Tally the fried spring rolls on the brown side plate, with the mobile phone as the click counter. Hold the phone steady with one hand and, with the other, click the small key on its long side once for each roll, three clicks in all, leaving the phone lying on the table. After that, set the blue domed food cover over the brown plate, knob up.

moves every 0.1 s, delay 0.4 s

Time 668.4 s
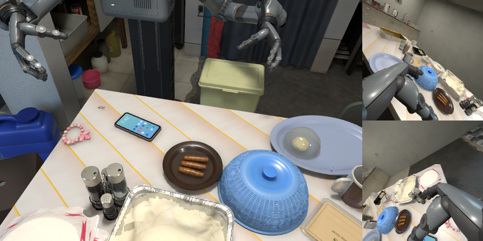C545 R417603408590541484467539414096t517487622i529606624m506607625r482607621e352624504 L561625442429541442434491575096t517513622i529394624m506393625r482393621e552640565

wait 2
Rr501490501
Rr504458495
Rr505437468
Rr503449449
Rr501478455
Rr500497477
Rr500500492
Rr500500497
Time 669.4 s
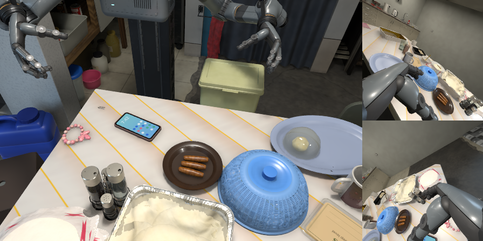C545 R417603408590541484467539414096t517487622i529606624m506607625r486562613e352624504 L561625442429541442434491575096t517513622i529394624m506393625r482393621e552640565

Lt507496501i500497499m500499500
Lt537474501i501488494m500491498r500496499
Lt558444488i503473483m500475493r499487495
Lt550419467i504469477m500467487r497473485
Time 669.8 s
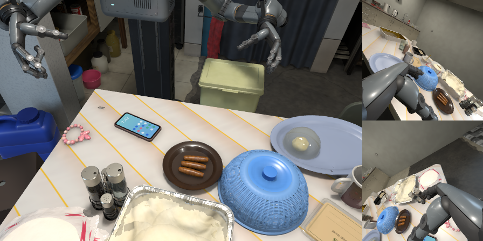C545 R417603408590542484467539414096t517487622i529606624m506607625r487540568e352624504 L561625442429541442434491575096t517513622i529394624m506393625r482393621e552640565

Lt510413454i503477481m500471484r497470480
Lt482436463m500479484
Lt481471483i501494494m500491491
Lt489492497i500498498m500499499r500498498
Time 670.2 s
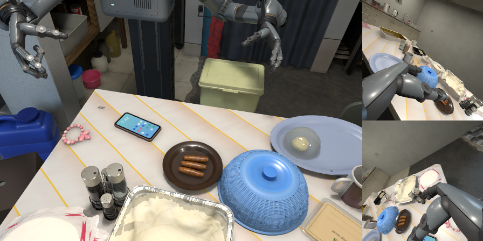C545 R417603408590541484467539414096t517487622i529606624m506607625r487540567e352624504 L561625442429541442434491575083t567476618i531377615m506375621r481384618e552640565

Lt497508507i498521516m500521514r501509507
Lt492521512i494557527m500573516r505554520
Lt481534511i492579520m500598482r508592497
Lt469543501i494566505m500576455r507584459
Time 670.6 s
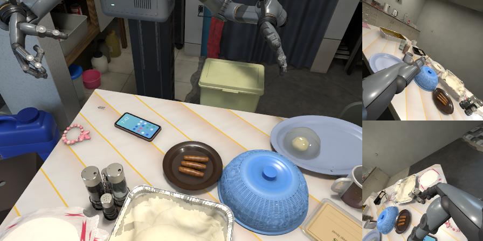C545 R417603408590541484467539414096t517487622i529606624m506607625r487540567e352624504 L561625442429541442434491575028t564401576i533361602m506350604r478358600e552640565

Lt472534495i496538496m500532457r503545450
Lt481522493i499516496r500510469
Lt490509495i500502499
Lt490505496m500500498r500500496
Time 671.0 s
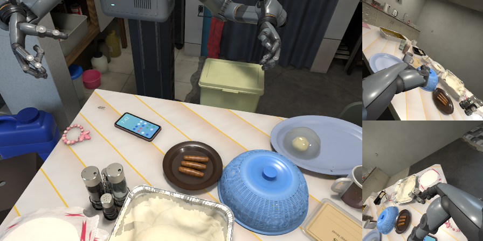C545 R417603408590541484467539414096t517487622i529606624m506607625r487540567e352624504 L561625442429541442434491575000t549426588i526427629m506441607r486435611e552640565

Re493492503 Lt490503495i501493503m500500499r500500498
Re482478507 Lt490504496i501490504
Re477468509 Lt491503495
Re478466510 Lt491504496
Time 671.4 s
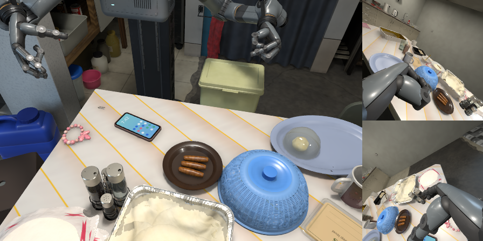C545 R417603408590541484467539414096t517487622i529606624m506607625r487540567e352624504 L561625442429541442434491575000t535452586i523463619m506456576r487460568e552640565

Re481465510 Lt491503495i501488506
Re485464508 Lt496502497
Re488466508 Lt498501498
Re491467507
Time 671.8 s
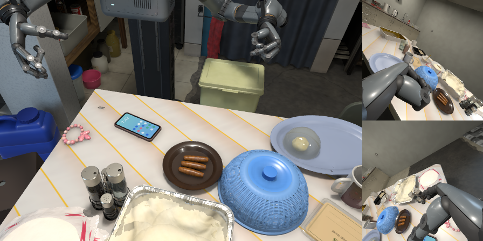C545 R417603408590542485467538414096t517487622i529606623m506607625r487540567e346616507 L561625442429541442434491575000t532455585i523458621m506456575r487460567e552640565

Re493468507 Lt499499499
R499500500e495468506 Li500501500e500499500
Re497469506
Re499470505
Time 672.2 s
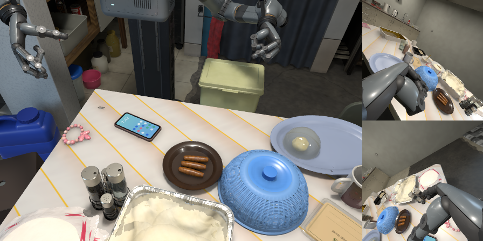C545 R417603408590542485467538414096t517487622i529606623m506607625r487540567e340601510 L561625442429541442434491575000t525457581i524452624m506456575r487460567e552640565

Re501474503
Re502474503
Re503476502
Re503477503
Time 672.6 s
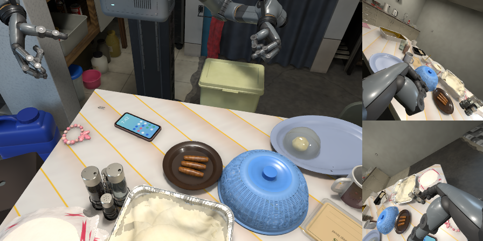C545 R417603408590541485467538414096t517487622i529606623m506607625r487540567e338587513 L561625442429541442434491575000t524456581i524452624m506456575r487460567e552640565

Re505478501
Re505479502
Re505480502
R499500500e506480502
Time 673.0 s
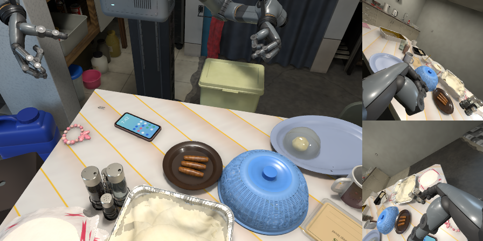C545 R417603408590541485468538414096t517487622i529606623m506607625r487540567e338576514 L561625442429541442434491575000t524456581i524452624m506456575r487460567e552639565

Re506481502
Re507482501
R501503501500500501500t500501500 L496501498500501499500
R503507502499501502500t500509503i500496502m500495501r500500499 L490504495500502497500
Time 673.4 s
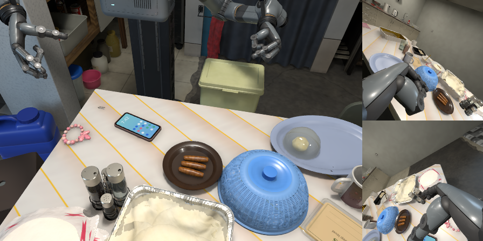C545 R417603408590541485468538414096t517487622i529606623m506607625r487540567e340567515 L561625442429541442434491575000t524456581i524452624m506456575r487460567e552639565

R506512503498501502500t500503501i500498501m500498500r500501500 L482507491499504495500
R508516504497500503500t500508502i500497501m500497500r500500499 L474510488499506493500
R511520505497500505500t500499500r500500501 L467513485499507491500
R513524506496501506500 L462516482499508489500
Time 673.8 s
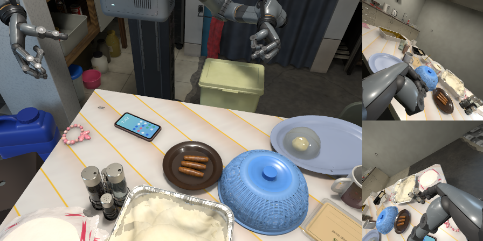C545 R417604408589542485467538414096t517487622i529606624m506607625r487540567e343560515 L560626442429542443435492575000t524456581i524452624m506456575r487460567e552640565

R515527506495501506500m500499500 L458517480499509488500
R517530507495500507500 L457518480499509488500
R518531507495500507500 L456518480499509488500
R518532508494501507500e529479479 L456518479499510488500e509507474
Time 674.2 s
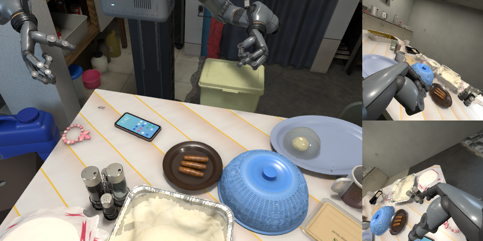C545 R421611410587546482464532412093t517494624i529602625m506603625r487540567e344559514 L548631436430549449441501581000t524456581i524452624m506456575r487460567e553641563

R517533508494501507500 L457517479499510488500e508508470
R516533508494501508500 L456517479499509488500e507508468
R517532507494501508500e535491474 L456517480498509488500e505507466
R517532508494501508500e529502475 L456518480498509488500e503508464
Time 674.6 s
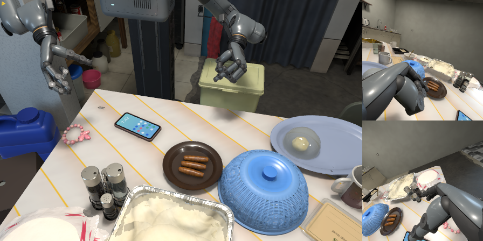C545 R428624412582553478462521410094t517492623i529602625m506603625r487540567e350553508 L529639428433561457454512588000t524456581i524452624m506456575r487460567e557642555

R517533509495501507500e526509475 L456518480499509488500e500508461
R517533508495501507500e526513475 L456517480499509488500e497508459
R517532508494501507500e520520476 L456517480499510488500e493507458
R517530508494501507500e513525479 L456518480499510488500e490507457
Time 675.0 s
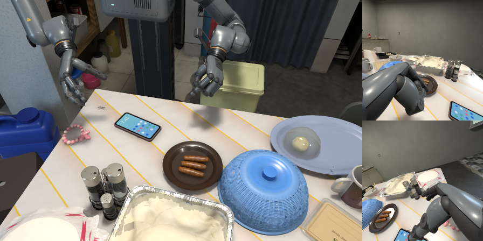C545 R436639416575560471459508409094t517491623i529602625m506603625r487540567e365548497 L510647420440571465470521593000t524456581i524452624m506456575r487460567e559646541

R515527507496500505500 L456518480499509489500e487506459
R514525506497500504500 L458518481499507490500e483506462
R513521505 L463518484499505493500e481507470
R511519505499500501500 L468518486e479509479
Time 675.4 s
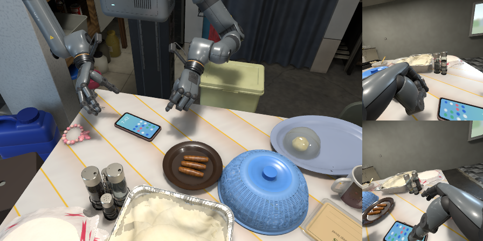C545 R443653419568565465457496410094t517491623i529602625m506603625r487540567e375554486 L491655411449581471488527596000t524456581i524452624m506456575r487460567e558649524

R509516504 L475517489500501500500e481508487
R508513504 L480517492
R506510503 L486515495
R505507503 L491512497
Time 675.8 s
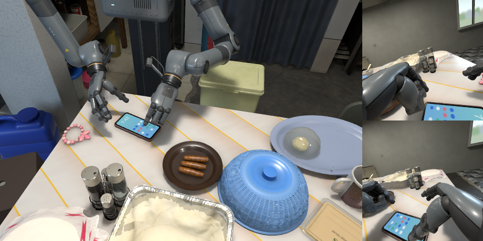C545 R449664421564567463457491410094t517491623i529602625m506603625r487540567e381563479 L474664404457587474501529596000t524456581i524452624m506456575r487460567e551652508

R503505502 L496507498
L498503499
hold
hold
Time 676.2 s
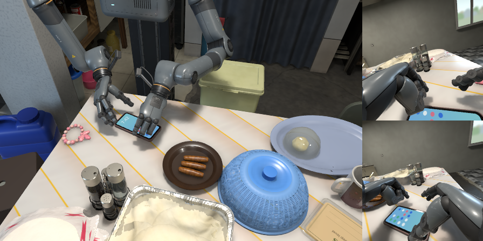C545 R452669423564567463458490410094t517491623i529602625m506603625r487540567e385568477 L466670400457587475502529596000t524456581i524452624m506456575r487460567e544655503

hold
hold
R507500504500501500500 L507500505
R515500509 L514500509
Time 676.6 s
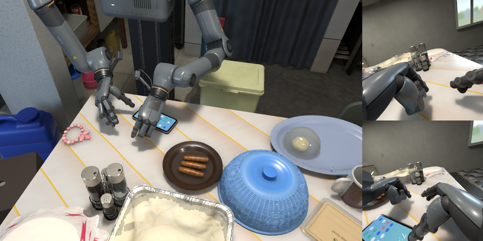C545 R452670423564567463457491410094t517491623i529602625m506603625r487540567e385569476 L465672400457587475502529596000t524456581i524452624m506456575r487460567e543655503

R522499514500502500500 L521500513500501500500
R526499516 L525499515500502500500e520492518
R524500515500502500500 L523499514
R521501513 L519500512500502500500
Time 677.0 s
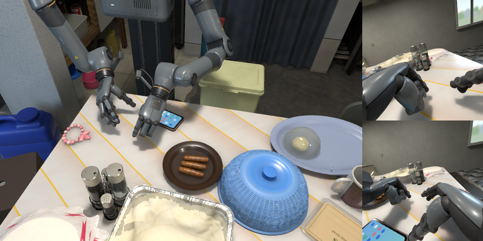C545 R454670424564567462457491410094t517491623i529602625m506603625r487540567e386569476 L467672401457587475502529596000t524456581i524452624m506456575r487460567e544655504

R515501510500501500500 L514500509
R511500507 L510500506
L506500504
hold
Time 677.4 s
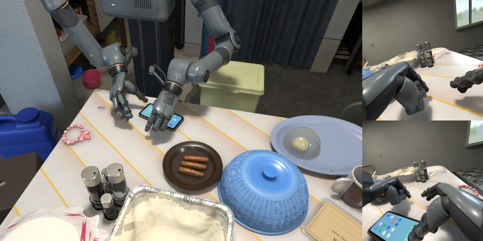C545 R465670430563567461455491411094t517491623i529602625m506603625r487540567e394571474 L477672407456586475503529596000t524456581i524452624m506456575r487460567e552652511

R500500500
hold
R501500501
R505500504 L504500503
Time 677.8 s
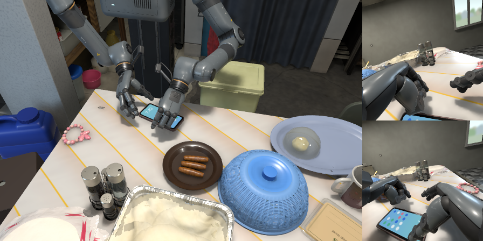C545 R468670433563567460454491412094t517491623i529602625m506603625r487540567e397572473 L481672409456587476504529596000t524456581i524452624m506456575r487460567e557649515

R509500507 L508500506
R510500507 L510501506
R508500505 L508500505
R505500503 L505500503
hold
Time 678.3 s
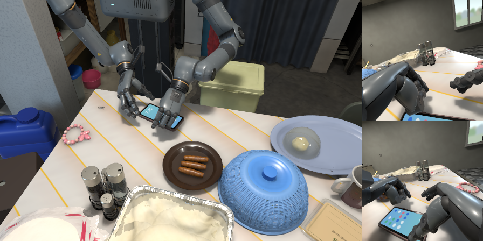C545 R470670434563567460454491412094t517491623i529602625m506603625r487540567e398572473 L482672410456587476504529596000t524456581i524452624m506456575r487460567e557649515

hold
hold
R502505501 L501505500
R504511502499500500500 L502511501
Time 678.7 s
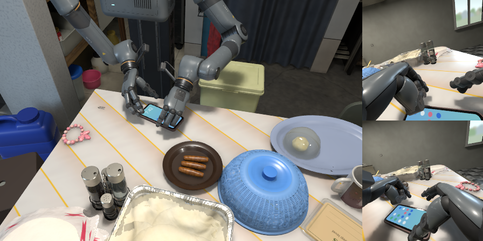C545 R473670436563567460454491412094t517491623i529602625m506603625r487540567e401573473 L485672412456587476504529596000t524456581i524452624m506456575r487460567e560647518

R504514502 L502514501501500500500e498503504
R503514501 L502513501
R502512501 L500510501
R500507500 L500507501
hold
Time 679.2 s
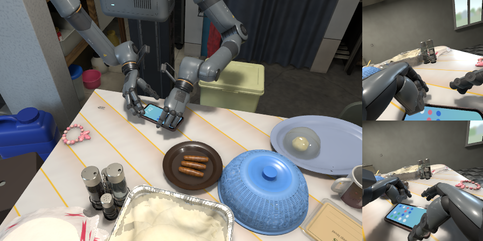C545 R474672436563567460454490412094t517491623i529602625m506603625r487540567e402575472 L485674412456587476504529596000t524456581i524452624m506456575r487460567e560647519

R500501500 L500501500
hold
Li500501500
Rt500504500i500498500m500498500
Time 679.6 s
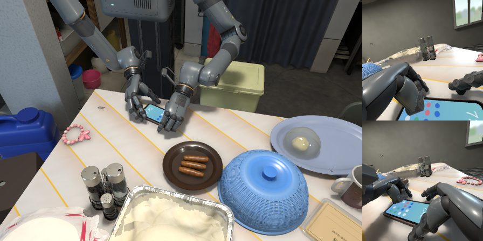C545 R475677436563567460454490412094t517491623i529602625m506603625r487540567e404580472 L486679412456587477504528596000t524456581i524452624m506456575r487460567e559648520

Rt500510500i499492500m500492500
Rt499513500i499489500m500488500
Rt499512500i499490500m500488500
Rt499513500i499490500m500493500
Rt499502500i499490500m500503500
